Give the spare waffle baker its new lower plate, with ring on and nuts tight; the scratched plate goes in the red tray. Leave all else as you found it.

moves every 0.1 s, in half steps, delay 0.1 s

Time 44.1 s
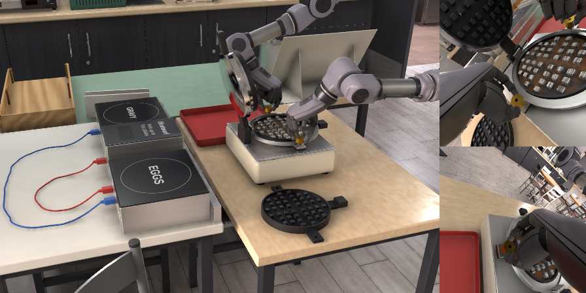C526 R539652626500600500595500468009t514530624i522563625m505544565r488541557l473538553e579576666 L557652570501600500599499484009t512471624i522437625m505456564r488458557l473461552e660606568

R498496500 Lr500499499l500499499
Rr500501499l500501499
Rt502514496i499488496 Lt506486496i499512496
R498498498t501505499i500496499r500501500 L497496504t502495499i500504499
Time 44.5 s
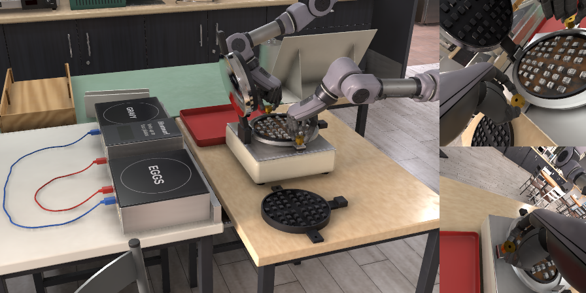C526 R539652626500600500595500468010t514530624i522563625m505545563r488542556l472539552e578575665 L557652570500600500599500485010t512471624i522437625m505455562r488457556l472460551e660606568

R498502498500508500500t500499500i500501500r500499501l500499501 L497498504502508500500t500501500i500499500r500501501l500501501
R496502499500548502500 L497500504500548500500
R496502501500588502500t500499500i500501500 L497500504500592500500t501500500i500499500
R499502506500608500500 L498500502500612500500t501500500i500499500
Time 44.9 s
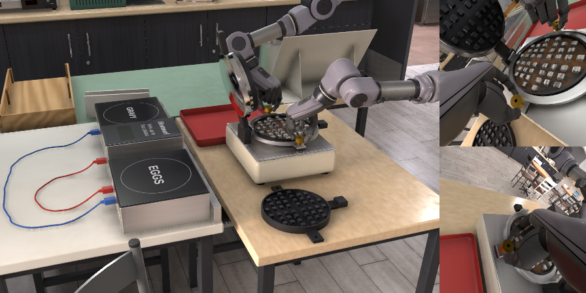C526 R539652626500600500585500448012t514528624i522566625m505545563r488542556l473539552e580578667 L556652570500600499593500463013t512473624i522436625m505455562r488458556l472461552e658605566

R497502505500614500500t500498500i500501500 L495500503502616500500t500501500i500499500
R499504506500616500500 L497498504502618500500
R501502504498614500500 L499498504500618498500
R501502504498616500500t501498500m500499504r500499503l500500502 L499498504500620498500m500500501
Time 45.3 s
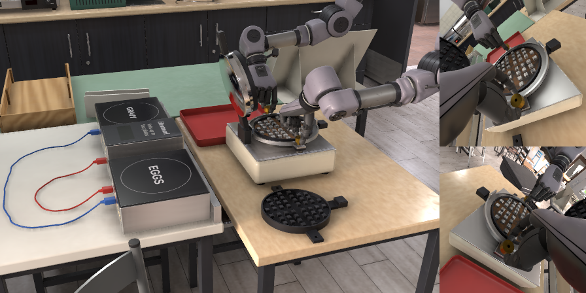C526 R538652626500600501522501402014t514526624i522567625m505545563r488542557l473539552e598595679 L556652571499600500535500406014t512474624i522434625m505455562r488458556l472461552e642599558

R501502506500616502500t501500500m500499511r500498510l500499507 L499498504500620498500t503499500i500499500m500501512r500502510l500502508
R501502504500614502500i500497500 L502500502500618498500t503496500
R503500505500608502500t501500500 L501498504498610498500t503495499i500504499m500500509r500501507l500501506
R502500502500572502500i500496500 L501496504498572498500t502489498i499511497m500499500r500500499l500499499
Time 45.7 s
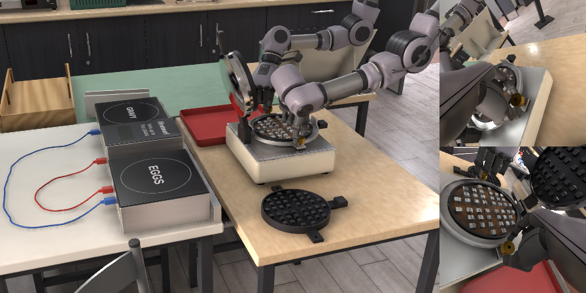C526 R538652627501600500444501417015t514525624i522566625m505544573r489540566l473538559e618604684 L556652571499600501453501412013t514472624i522433625m505457573r489460565l473463559e619587558

R500500500500520502500t501503500i500499500 L502498500498522498500t502484495i499518494m500500497l500500497
R500502498500458502500t501512498i499492498m500500498r500501498l500500499 L501500496498458500500t502483495i499518494r500500497
R498502500500412500500t502519495i499486495m500500497r500500497l500500497 L499500496498410500500t502483494m500500497r500500497l500500498
R498502498500390500500t502521494i499483493m500500497 L499500496498384500500t503483495m500500497l500500498
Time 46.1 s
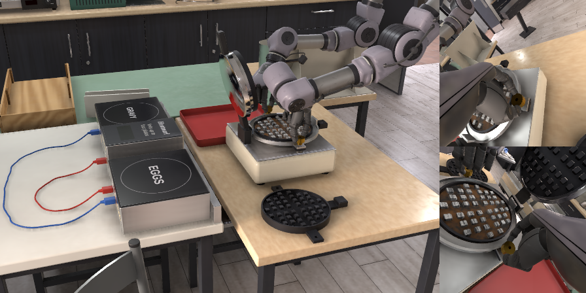C526 R539652627500600500444500417012t515527624i522563625m505544573r489540565l473538559e623605683 L556652572500600500453500412009t513470623i522436625m505456571r489460562l473463556e614583559

R496500497500386500500t502520494i498482493m500500497r500500497 L499500496500382500500m500500497r500500497l500500498
R499500496500384500500m500500497r500500497l500500498 L499500496500380500500t505484495m500500497r500499497l500500498
R498500498500384500500m500500497l500500498 L501500496500380500500
R498498498500384500500m500500497r500500497l500500498 L501500496500380502500t506483495m500500497r500499497l500499498
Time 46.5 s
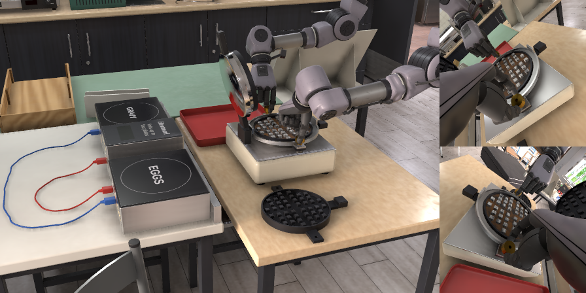C526 R539652627500600500520500402010t514528624i522562625m505544569r489540562l473538556e604598681 L556652571501600499534499406008t512470623i522436625m505456567r488459559l473462554e635596558

R498496498500382500500m500500497l500501498 L502498498500378502500
R500496498500386500500 L502496498502380502500m500500497r500499498l500499498
R500494498500392498500m500500497r500501497l500501498 L502494500502390502500
R500494498500428498500 L500494500500426502500
